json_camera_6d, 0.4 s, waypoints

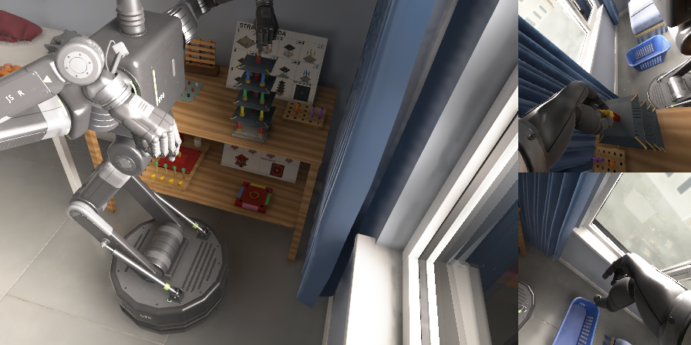R -204 -39 769, -8 71 70, 98 17 -6, 23, tips 15 20 125, 15 73 125, 7 44 74, -10 40 66, -22 39 59. L 1 -441 1349, -9 73 68, -17 -69 71, 6, tips 15 -32 125, 15 -60 126, 7 -45 64, -10 -42 58, -22 -41 52. Base. Camera 1757, 8 -71 -70
{"right": {"position": [-0.204, -0.039, 0.769], "rotation": [0.159, -0.682, 0.714, 0.984, 0.166, -0.061], "gripper": 0.023, "thumb": [0.015, 0.020, 0.125], "index": [0.015, 0.073, 0.125], "middle": [0.007, 0.044, 0.074], "ring": [-0.010, 0.040, 0.066], "little": [-0.022, 0.039, 0.059]}, "left": {"position": [0.001, -0.441, 1.349], "rotation": [-0.982, 0.047, -0.185, -0.166, -0.686, 0.708], "gripper": 0.006, "thumb": [0.015, -0.032, 0.125], "index": [0.015, -0.060, 0.126], "middle": [0.007, -0.045, 0.064], "ring": [-0.010, -0.042, 0.058], "little": [-0.022, -0.041, 0.052]}, "base": [0.000, 0.000, 0.000]}

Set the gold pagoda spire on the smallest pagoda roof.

{"right": {"position": [-0.204, -0.039, 0.769], "rotation": [0.151, -0.687, 0.710, 0.986, 0.159, -0.055], "gripper": 0.023, "thumb": [0.015, 0.019, 0.124], "index": [0.015, 0.074, 0.125], "middle": [0.007, 0.044, 0.074], "ring": [-0.010, 0.040, 0.066], "little": [-0.021, 0.039, 0.059]}, "left": {"position": [0.000, -0.437, 1.353], "rotation": [-0.982, 0.048, -0.184, -0.167, -0.686, 0.708], "gripper": 0.000, "thumb": [0.016, -0.040, 0.123], "index": [0.016, -0.053, 0.123], "middle": [0.006, -0.045, 0.064], "ring": [-0.011, -0.042, 0.058], "little": [-0.021, -0.040, 0.052]}, "base": [0.000, 0.000, 0.000]}
